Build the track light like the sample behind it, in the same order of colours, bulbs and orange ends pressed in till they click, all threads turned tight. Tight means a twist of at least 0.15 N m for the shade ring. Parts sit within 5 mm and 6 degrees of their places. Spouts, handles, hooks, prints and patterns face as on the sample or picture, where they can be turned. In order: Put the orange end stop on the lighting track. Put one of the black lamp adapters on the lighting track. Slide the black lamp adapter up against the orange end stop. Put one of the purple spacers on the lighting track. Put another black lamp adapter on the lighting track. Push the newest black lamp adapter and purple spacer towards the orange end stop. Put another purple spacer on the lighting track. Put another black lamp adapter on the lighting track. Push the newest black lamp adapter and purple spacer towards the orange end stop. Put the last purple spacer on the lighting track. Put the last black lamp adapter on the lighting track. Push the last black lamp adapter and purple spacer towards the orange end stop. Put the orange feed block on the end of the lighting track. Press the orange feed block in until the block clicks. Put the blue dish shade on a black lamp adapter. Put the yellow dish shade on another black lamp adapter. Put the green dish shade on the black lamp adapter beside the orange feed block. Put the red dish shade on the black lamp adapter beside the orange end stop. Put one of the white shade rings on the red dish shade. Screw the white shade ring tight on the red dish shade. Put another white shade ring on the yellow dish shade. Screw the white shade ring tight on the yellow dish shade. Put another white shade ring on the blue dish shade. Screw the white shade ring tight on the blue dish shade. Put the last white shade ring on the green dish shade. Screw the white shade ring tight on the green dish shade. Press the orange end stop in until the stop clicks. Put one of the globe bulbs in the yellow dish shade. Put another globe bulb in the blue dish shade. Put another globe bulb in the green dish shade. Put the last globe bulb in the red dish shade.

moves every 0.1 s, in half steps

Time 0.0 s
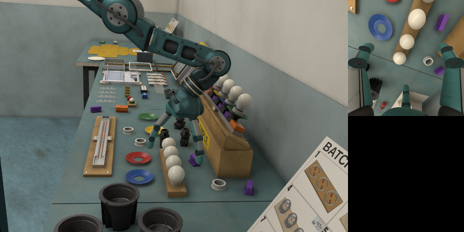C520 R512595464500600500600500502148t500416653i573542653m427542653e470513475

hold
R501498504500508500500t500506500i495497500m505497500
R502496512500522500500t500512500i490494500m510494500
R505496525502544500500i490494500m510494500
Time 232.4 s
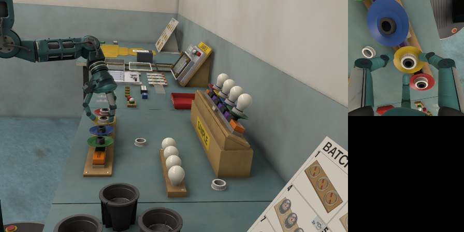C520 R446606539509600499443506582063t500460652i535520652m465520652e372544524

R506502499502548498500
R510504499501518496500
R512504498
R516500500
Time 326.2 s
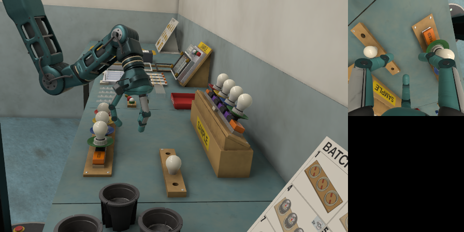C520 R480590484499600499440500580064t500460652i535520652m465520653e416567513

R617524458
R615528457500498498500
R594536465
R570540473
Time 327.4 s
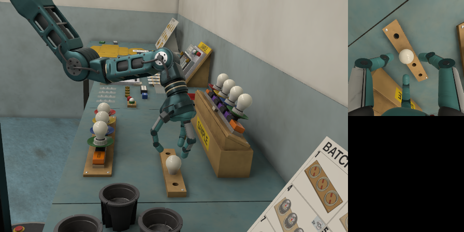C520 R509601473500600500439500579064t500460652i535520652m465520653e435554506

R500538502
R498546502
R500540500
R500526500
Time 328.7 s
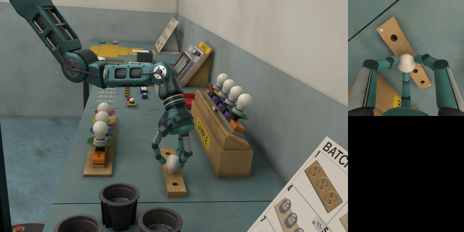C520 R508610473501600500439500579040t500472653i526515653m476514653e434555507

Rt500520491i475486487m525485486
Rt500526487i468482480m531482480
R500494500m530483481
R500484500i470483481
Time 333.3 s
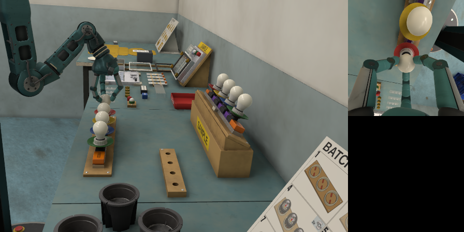C520 R442596561500600500401500512035t500475651i523513651m478513651e384575526

R500514500i471481481m528483482
R500516500i471481481m528483482
R500522500i471481481m528483483
R500528500i471481481m528483483
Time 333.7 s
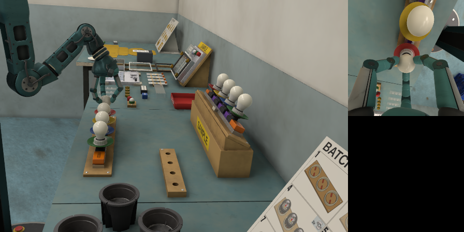C520 R442597561501600501401501513035t500475651i523513651m478513651e384575526

R500528500i471483482m529483481
R500528500
hold
hold
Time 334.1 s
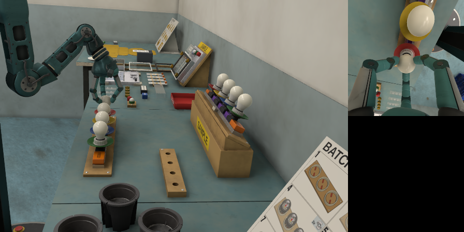C520 R442597561502600501401502513035t500475651i523513650m478513650e383575525

R500516500t500518492i477487489m523487488
R500504500t500506498i492495497m508495497
R500504500t500499500i500500501m500500501
R500504500t500499500i501501500m499500500
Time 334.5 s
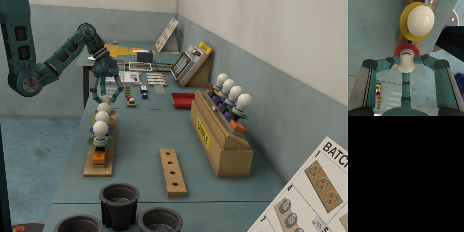C520 R442597561501600500401501513038t500473651i524514651m477513651e384576526

R498504500500502500500t500498500i501501500m499501500
Rt500498500i501501500m498501500
Rt500494500i505503500m494503500
Rt500489501i510506501m490506501
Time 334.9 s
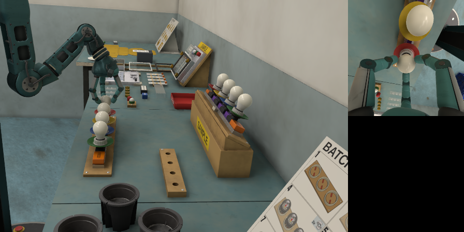C520 R442598561501600500401501513046t500469651i527516651m474515651e383576526

R500502500500502500500t500490501i511506501m490506501
R500498500t500494501i505503501m494503501
R498480500
R502458500
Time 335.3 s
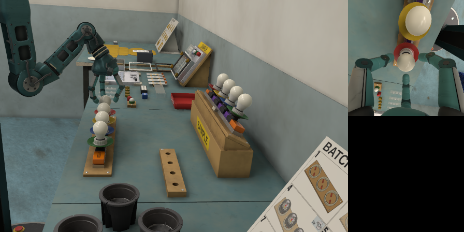C520 R442595561501600500401501514062t500461652i535520652m466520652e384575526

R513436508501500494500
R524424515502500488500
R531420523502500484500
R533426523502500482500
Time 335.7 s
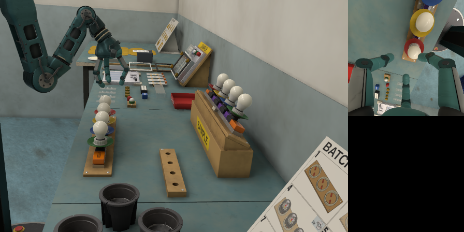C520 R448579565510599502402510515062t500461652i534520652m466520652e393574535

R526446518
R515470510501500496500
R506490503
R502498500
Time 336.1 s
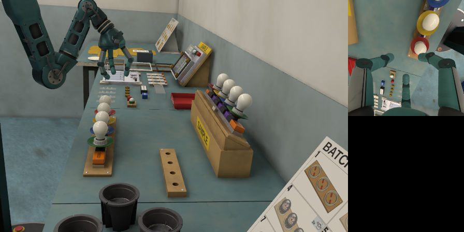C520 R451573567514599502402513514062t500461652i534520652m466520652e398572541

hold
hold
hold
hold
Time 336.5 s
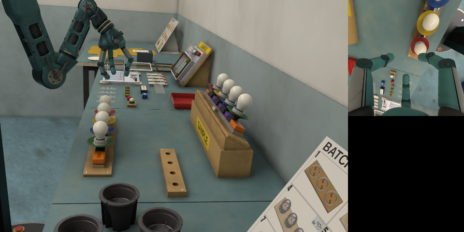C520 R451573567514599502402513514062t500461652i534520652m466520652e398572541

hold
hold
hold
hold
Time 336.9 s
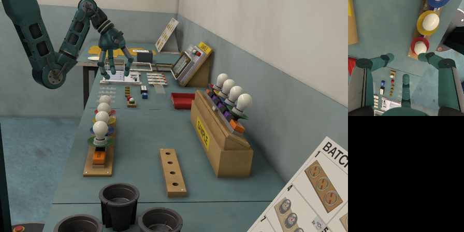C520 R451573567514599502402513514062t500461652i534520652m466520652e398572541

done
